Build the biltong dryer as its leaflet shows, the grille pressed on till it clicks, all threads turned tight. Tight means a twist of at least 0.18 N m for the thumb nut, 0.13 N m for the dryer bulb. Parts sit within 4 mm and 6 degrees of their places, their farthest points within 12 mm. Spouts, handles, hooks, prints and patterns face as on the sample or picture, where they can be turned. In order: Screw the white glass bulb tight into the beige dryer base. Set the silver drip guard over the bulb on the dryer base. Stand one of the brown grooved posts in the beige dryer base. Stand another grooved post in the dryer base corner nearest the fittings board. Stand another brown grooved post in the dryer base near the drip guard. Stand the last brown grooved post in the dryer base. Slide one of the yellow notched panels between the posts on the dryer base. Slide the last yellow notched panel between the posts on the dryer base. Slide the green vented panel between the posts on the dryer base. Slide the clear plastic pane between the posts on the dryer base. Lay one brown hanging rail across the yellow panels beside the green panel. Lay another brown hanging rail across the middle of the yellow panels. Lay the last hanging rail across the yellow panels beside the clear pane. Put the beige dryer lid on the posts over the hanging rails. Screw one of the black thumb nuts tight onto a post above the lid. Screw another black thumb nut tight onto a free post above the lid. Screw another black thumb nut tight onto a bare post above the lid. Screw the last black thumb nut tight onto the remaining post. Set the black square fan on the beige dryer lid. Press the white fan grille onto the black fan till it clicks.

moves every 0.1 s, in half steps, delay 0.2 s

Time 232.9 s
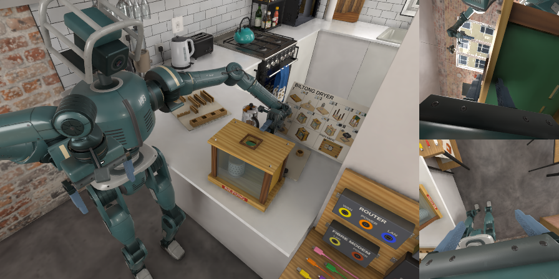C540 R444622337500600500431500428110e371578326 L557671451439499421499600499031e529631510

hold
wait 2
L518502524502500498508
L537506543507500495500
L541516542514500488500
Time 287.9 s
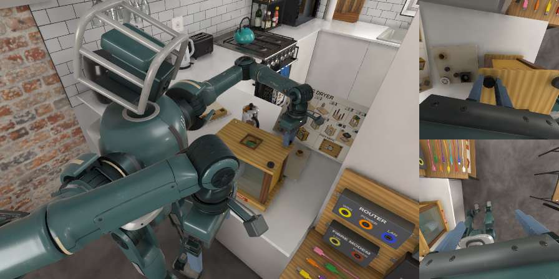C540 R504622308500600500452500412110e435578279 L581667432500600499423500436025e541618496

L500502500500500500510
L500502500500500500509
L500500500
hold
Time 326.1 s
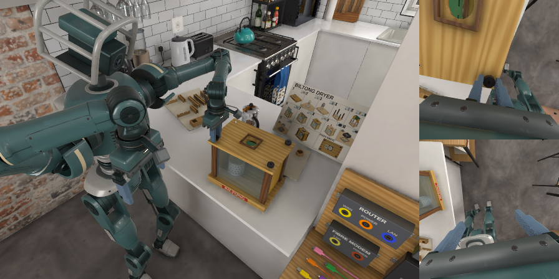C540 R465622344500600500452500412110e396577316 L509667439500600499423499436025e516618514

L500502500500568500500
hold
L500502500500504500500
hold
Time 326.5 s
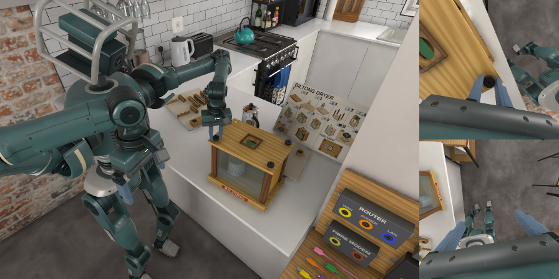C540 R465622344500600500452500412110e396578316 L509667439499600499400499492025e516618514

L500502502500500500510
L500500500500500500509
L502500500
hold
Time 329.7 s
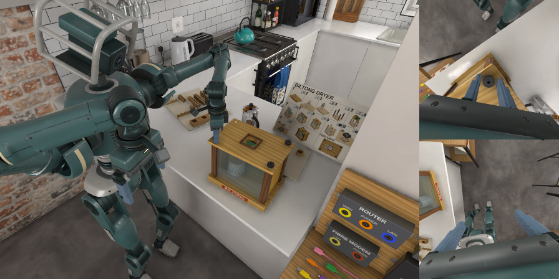C540 R465622344500600500452500412110e396577316 L509667439500600499488501599034e515611515

L500500500500394500500
L500498500500432500500
hold
L500500500
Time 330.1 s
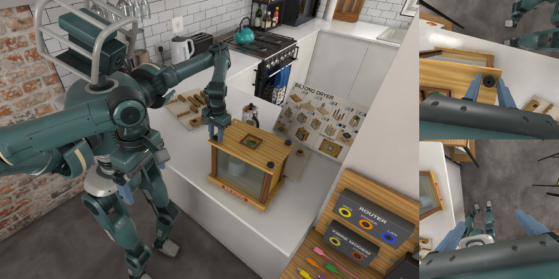C540 R465622344500600500452500412110e396577315 L509667439500600499417500556034e515610515

L500500500500500500492
hold
L500500500500500500492
hold
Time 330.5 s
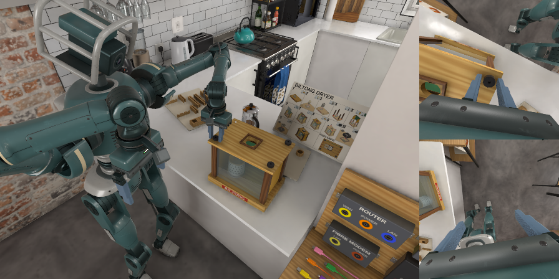C540 R465622344500600500452500412110e396577316 L509667439500600499415500552026e515610515

L500500500500508500492
L500500500500546500500
L500500500500586500492e500502498
L500500500500608500500
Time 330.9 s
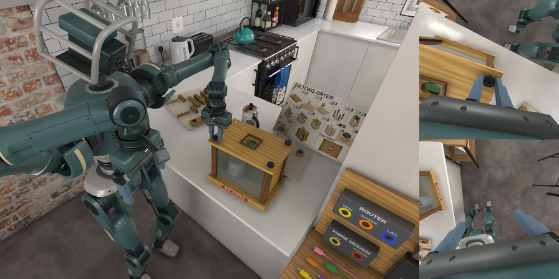C540 R465622344500600500452500412110e396577316 L509667439500600499418500557025e515610515

L500500500500612500500
L500500500500612500500e502504500
L500500500500612500500
L500500500500614500500
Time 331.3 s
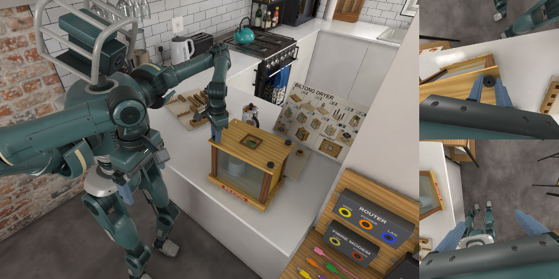C540 R465622344500600500452500412110e396578316 L509667439500600499470500595025e515611515

L500500502500614500500
L500500502500614500500e500502502
L500500502500612500500
L500500502500612500500
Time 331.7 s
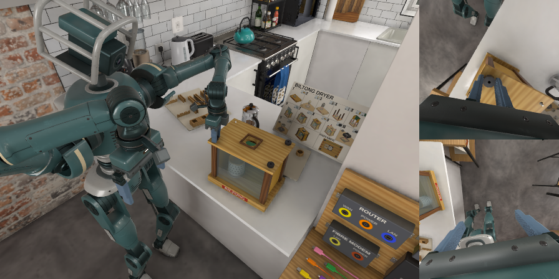C540 R465622344500600500452500412110e396577316 L509667439499600500548501588025e515613515

L500500502500612500500
L500500502500614500500e500500498
L500500502500614500500
L500500500500612500500
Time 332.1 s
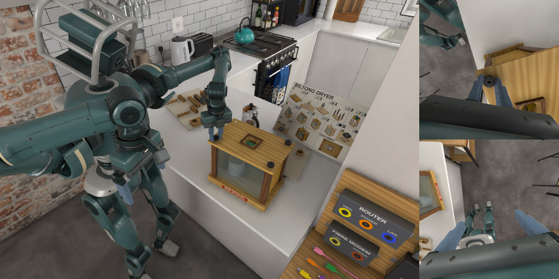C540 R465622344500600500452500412110e396578316 L509667439499600500597501525025e515614515

L502500500500612500500
L502500500500612500500
L502500500498612500500e500504502
L500500500498612500500
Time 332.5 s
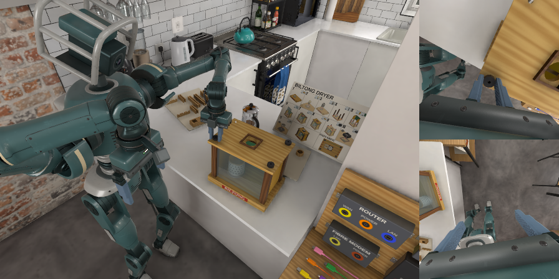C540 R465622344500600500452500412110e396578316 L509667439499600500579500439025e516616514

L500500500500612500500
L500500500500614500500e500500498
L500500500498612500500
L500500500498612500500
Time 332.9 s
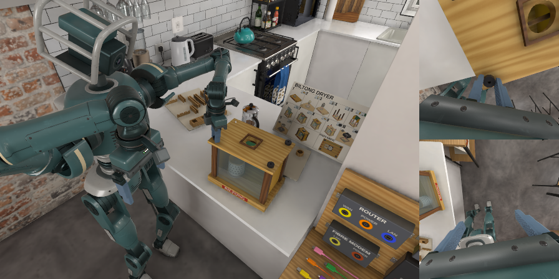C540 R465622344500600500452500412110e396578316 L509667439499600500510500401025e516616514

L500500500500614500500
L500500498500614500500e502502498
L500500498500612500500
L500500498500612500500
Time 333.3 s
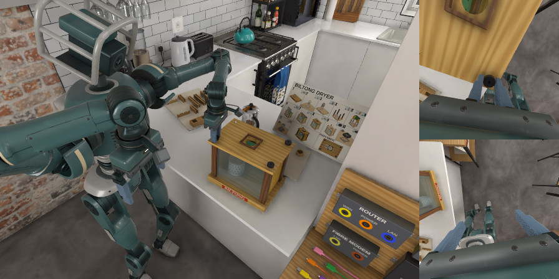C540 R465622344500600500452500412110e396578316 L509667439500600500435499424025e516617514

L500502500500604500500
L502500500500568500500
hold
L500500500500504500500
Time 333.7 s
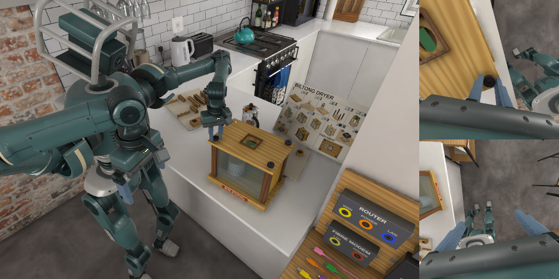C540 R465622344500600500452500412110e396577316 L509668439500600500401500490025e516619514

hold
L500500500500500500510
L500500500500500500509
hold
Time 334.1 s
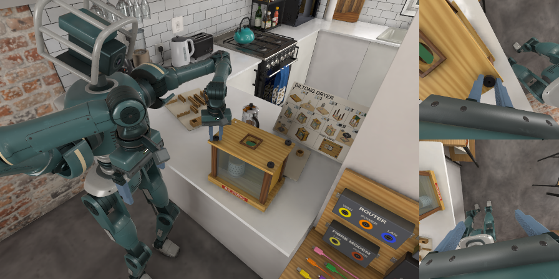C540 R465622344500600500452500412110e396577316 L509668439500600500400500495025e516619514

hold
L500500500500492500500
L500500500500456500500e498490498
L500500500500416500500
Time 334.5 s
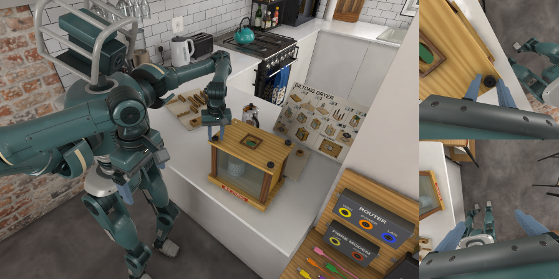C540 R465622344500600500452500412110e396577316 L509668439500600500400500494034e516619514

L500500500500392500500
L500500500500388502500
L500500500500388502500e498492498
L500500500500388500500
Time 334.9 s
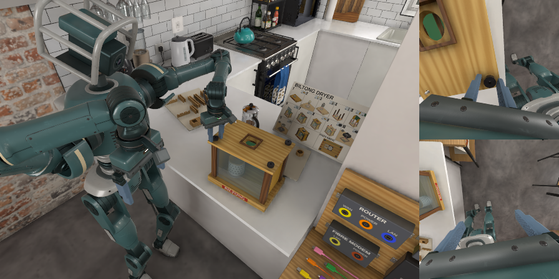C540 R465622344500600500452500412110e396578316 L509668439500600500421500439034e516618514

L500500500500388500500
L500502500500388500500
L500500500500388500500e498490498
L500500500502388500500
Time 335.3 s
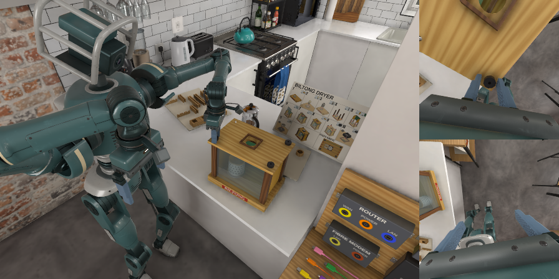C540 R465622344500600500452500412110e396577316 L509668439500600499490499401034e516617515

L500498500500388502500
L500500500500388502500
L500500500500388500500e498490500
L500500500502390500500
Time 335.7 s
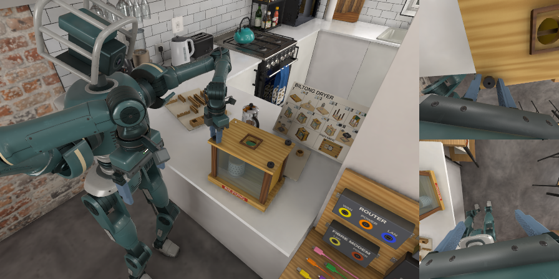C540 R465622344500600500452500412110e396577316 L509668439499600499565500424034e516615515

L500500500500390500500
L500500500500388500500
L500500500500388500500
L500500500500388500500e498490500
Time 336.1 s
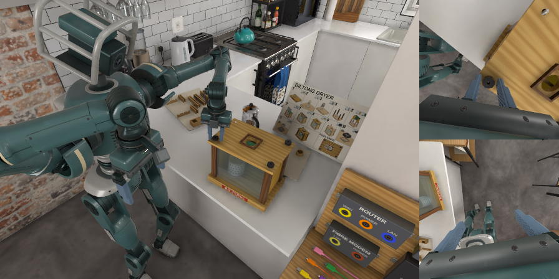C540 R465622344500600500452500412110e396577316 L509668439500600499600500494034e515614515

L500500500500388500500
L500500500502388500500
L500500500502388500500
L500500500500388500500e498492502
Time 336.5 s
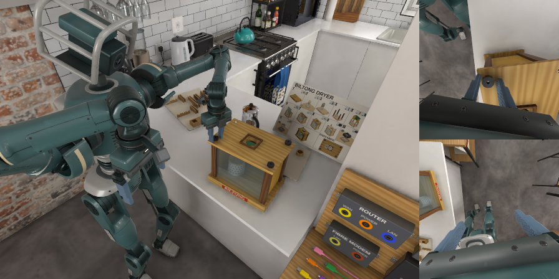C540 R465622344500600500452500412110e396577316 L509668439500600499573501568034e515613515

L500500500500388500500
L500500500500388500500
L500500500500388500500e498490500
L500500500500388500500
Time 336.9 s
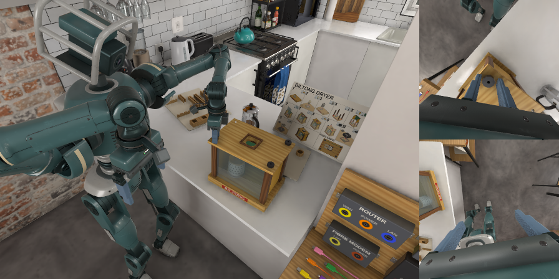C540 R465622344500600500452500412110e396577316 L509668439500600500501500600034e515612515

L500500500500388502500
L500500500500396502500
L500500500502434500500
L500500500502474500500
